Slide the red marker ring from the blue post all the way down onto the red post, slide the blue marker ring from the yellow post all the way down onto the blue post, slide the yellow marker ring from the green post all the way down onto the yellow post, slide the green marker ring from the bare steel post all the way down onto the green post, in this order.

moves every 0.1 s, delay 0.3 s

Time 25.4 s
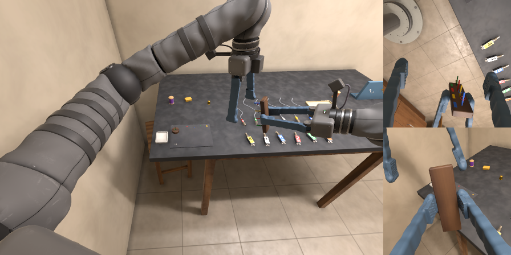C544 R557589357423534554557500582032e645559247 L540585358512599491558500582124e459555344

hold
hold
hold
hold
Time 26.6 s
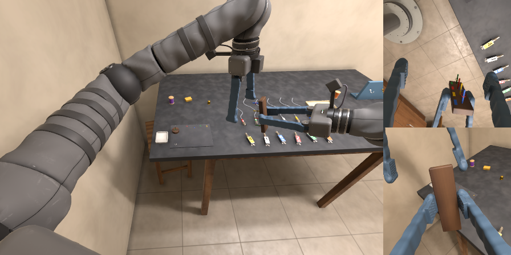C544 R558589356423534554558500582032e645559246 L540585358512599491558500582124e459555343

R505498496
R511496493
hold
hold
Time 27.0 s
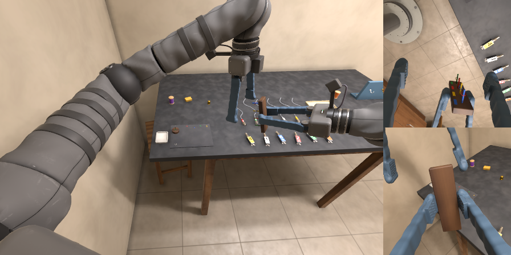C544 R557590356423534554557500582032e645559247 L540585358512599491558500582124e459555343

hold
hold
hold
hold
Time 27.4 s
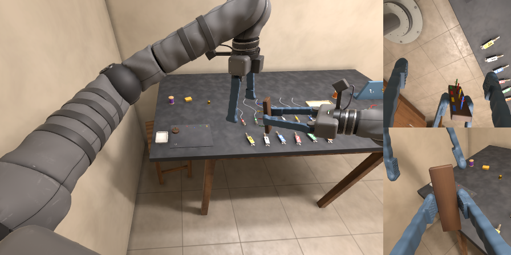C544 R560589355423534554558500582032e646559244 L540585358512599491558500582124e459555343

R499499500502500503500 L503499501500500500460
R499500500504500506500 L506497502500500500460
R499500500508500511500 L510494505500500500460
R500501500510500514500 L513492508
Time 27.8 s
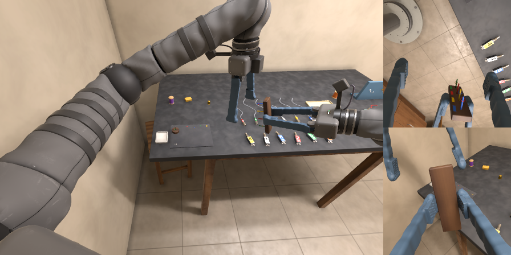C544 R560588355423534554558500582032e646559244 L540585358512599491558500582124e459555344

R500501500512501517500 L515491509500500500460
R500501500512501518500 L516491509500500500460
R501500500511501516500 L517491506500500499460
R502500500509501513500 L517493503501500499460
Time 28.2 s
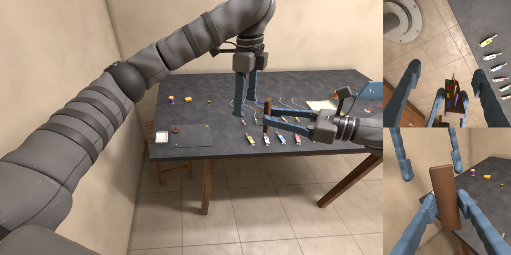C544 R559589355419518556557500582032e645571241 L544583360512599491558501582084e463553343

L515496499501500500472
L512498497
L508499497500500500500
L504499498
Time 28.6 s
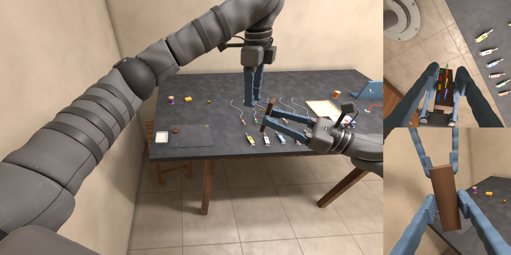C544 R560589355419500558558500581032e642586239 L549581362513599491558500582016e469551341

hold
hold
L505500496
L510500493
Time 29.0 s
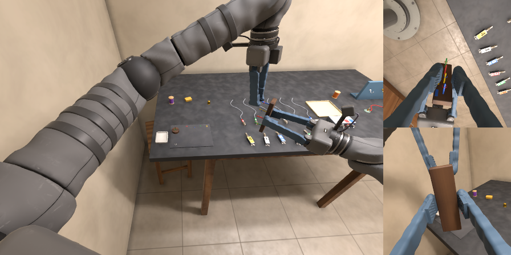C544 R560589355419499558558500581032e641587238 L551580361513599491558500582016e471550341

L512500492
L510500493
hold
hold
hold
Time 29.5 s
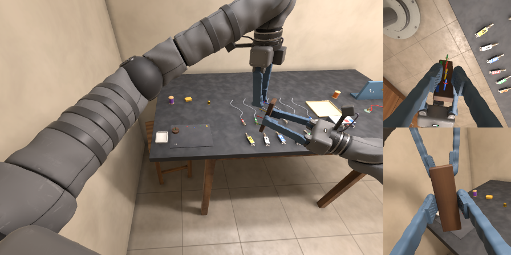C544 R560589355419499558558500581032e641587238 L554580359513599491558500582016e474550340

L500500500500500500492
hold
L500500500
hold
hold
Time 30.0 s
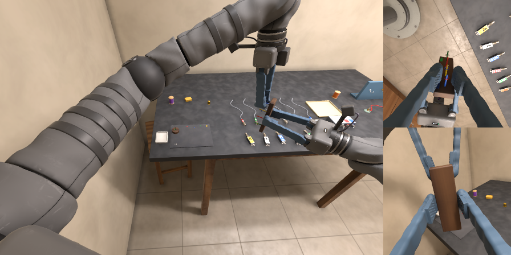C544 R560589355419499558558500581032e641587238 L555580358513599491558500582016e474550340

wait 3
L498500501
L496499503
L492498505
L490500507
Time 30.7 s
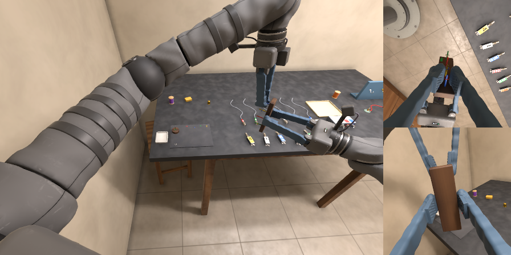C544 R560589355419499558558500581032e641587238 L555580358513599491558500582009e474550340

L490511507e492512503
L492523505e493522502
L496532503e495529501
L498534501e496529500
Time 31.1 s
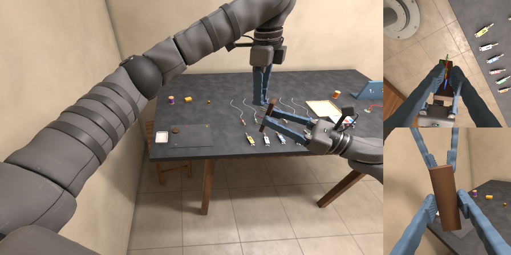C544 R560589355419499558558500581032e641587238 L552580360513599491558500582009e472549340

L502529499
L504522498
hold
L502506498
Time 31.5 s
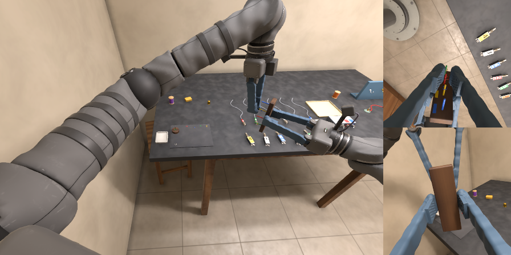C544 R560589355419499558558500581032e641587238 L551591361513599491558500582009e470559341

hold
hold
hold
L501500499
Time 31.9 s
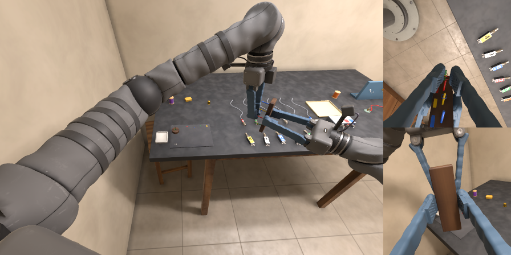C544 R560589355419499558558500581032e641587238 L552594360513599491558500582009e471561341

L503500498
L505500497
L507500495
L508500494
L509501494500500500508
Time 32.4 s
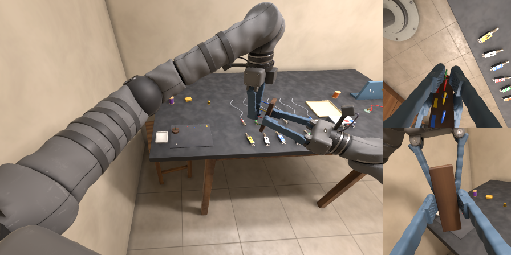C544 R560589355419499558558500581032e641587238 L553594360513599491558500582009e471561340

hold
L504501498
L501500499
hold
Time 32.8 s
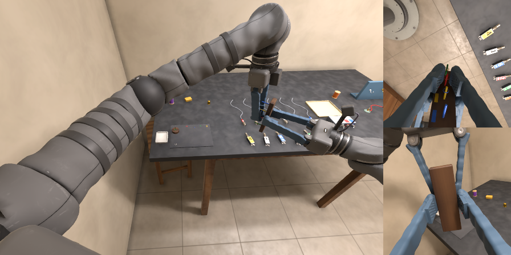C544 R560589355419499558558500581032e641587238 L555594358513599491558500582009e473561340

hold
L499500501
L494502504
L490504507500500500491
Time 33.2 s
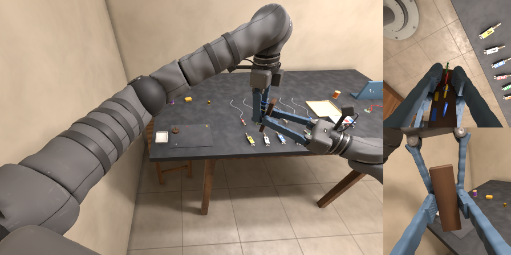C544 R560589355419499558558500581032e641587238 L556594358513599491558500582017e474561340

L490504507
hold
hold
hold
hold
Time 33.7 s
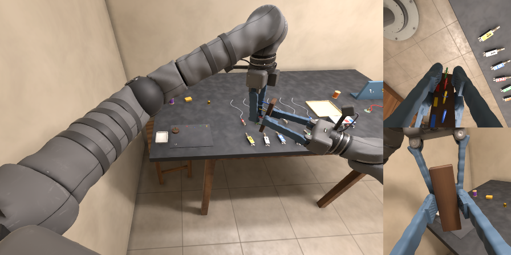C544 R560589355419499558558500581032e641587238 L553595360513599491558500582014e471562340

hold
L505500497
L510500493
L511500492
L509500494
hold
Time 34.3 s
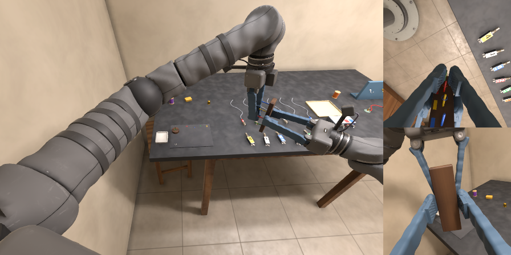C544 R560589355419499558558500581032e641587238 L553595359513599491558500582005e472562340

hold
hold
L501500499
hold
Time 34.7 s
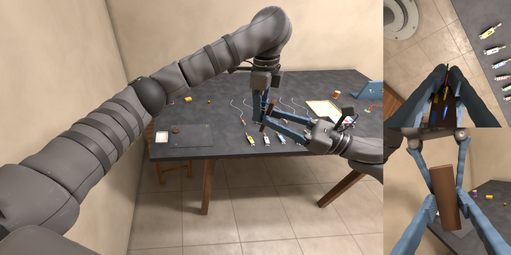C544 R560589355419499558558500581032e641587238 L556595358513599491558500582004e474562340

L501500499500500500497
L501500499500500500510
hold
hold
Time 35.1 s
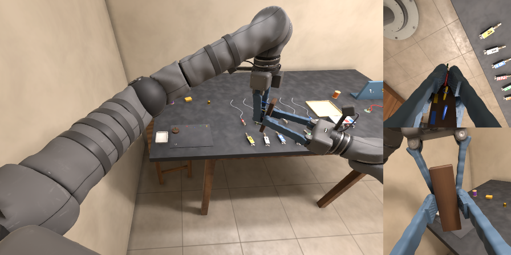C544 R560589355419499558558500581032e641587238 L556595358513599491558500582003e474562340

hold
hold
hold
L498493501
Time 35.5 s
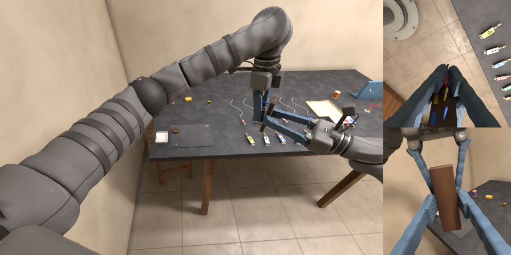C544 R560589355419499558558500581033e641586238 L556595358512599491558500582015e474562340

L494482503
L493475504
L497478502e500486501
L501486499
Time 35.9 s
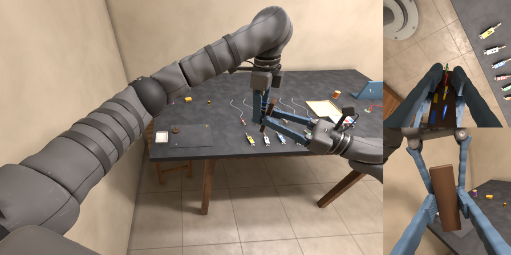C544 R560589355419499558558500581032e641586238 L556595358512599491558500582016e474561340

hold
hold
hold
hold
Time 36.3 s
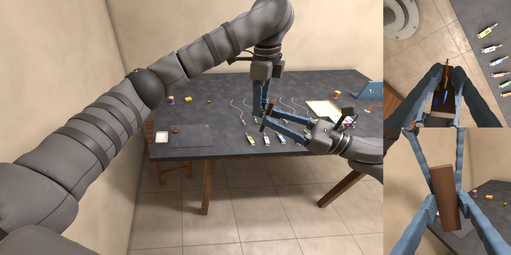C544 R560589355419499558558500581032e641587238 L555588358513599491558500582016e474556340

L500499500500500500492
hold
L500500500
hold
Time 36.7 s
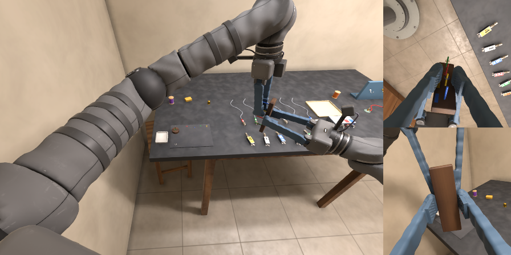C544 R560589355419499558558500581032e641587238 L555588358513599491558500582016e474556340

hold
hold
L498499502
L496498503
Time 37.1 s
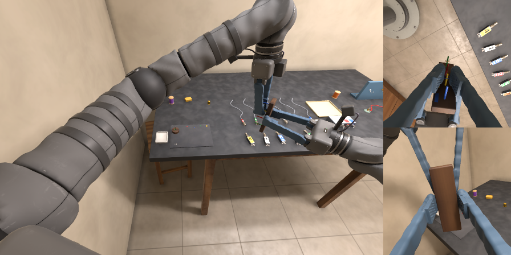C544 R560589355419499558558500581032e641587238 L555588358513599491558500582009e474556340

L492498506
L489497508
L489490508
L492481506
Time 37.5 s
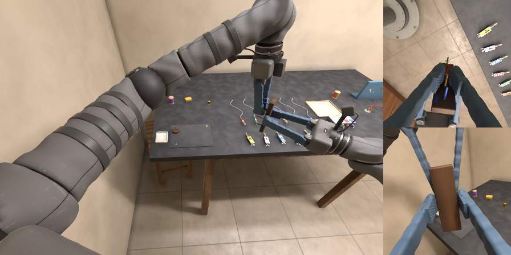C544 R560589355419499558558500581032e641587238 L554587358513599491558500582009e473556340

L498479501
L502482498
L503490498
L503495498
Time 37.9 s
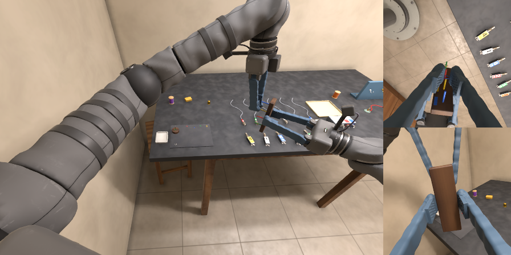C544 R560589355419499558558500581032e641587238 L551584361513599491558500582009e471552341

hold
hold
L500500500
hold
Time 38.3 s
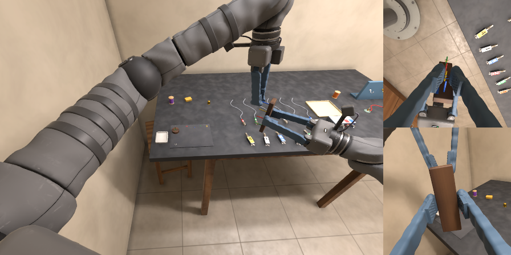C544 R560589355419499558558500581032e641587238 L552580360513599491558500582009e472550341

L500500500
L502500499
L504499498
L506499496
